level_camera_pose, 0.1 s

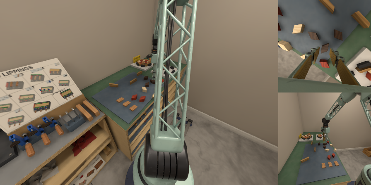R 152 506 841, 0 100 0, 13 0 99, 49. Base. Head -52 41. Camera 601, 0 66 75, 100 0 0
R538626460500600500513500599049 B500500500 E500500

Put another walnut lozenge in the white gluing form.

R538630460500600499512501599049
